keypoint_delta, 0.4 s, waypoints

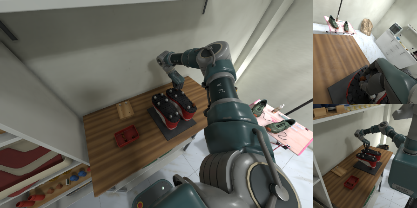R 145 486 565, 0 100 0, 87 0 -49, 3, tips 15 34 124, 17 59 125, 6 44 72, -10 41 63, -21 39 57. Base. Head -30 49. Camera 678, 0 76 65, 100 0 0

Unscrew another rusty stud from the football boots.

R499500500504500497497500504t504530487i504471485m500500495r500500495l501500497 B500500500
